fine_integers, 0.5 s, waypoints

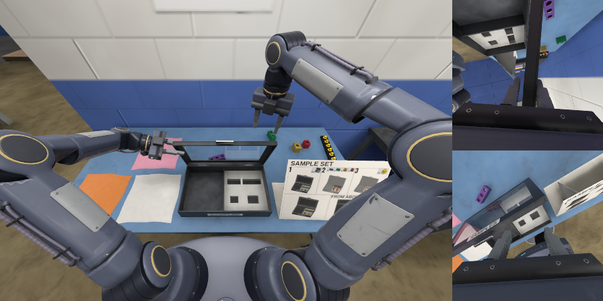R 449 -135 415, -1 0 -100, -44 -90 0, 59. L 481 190 265, 13 -91 -41, 96 1 29, 27. Base. Head 0 49. Camera 51 1 748, 66 0 -75, 0 -100 0
44920,-13525,41515,30594,-7061,-87,5946,48062,19024,26453,15837,13165,-7033,2661,0,0,0,-7,8516

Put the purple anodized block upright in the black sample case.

48589,-8224,40754,29665,-10438,-32,5946,44652,18993,25305,16045,11850,-5472,2661,11,1,-1,-19,8514
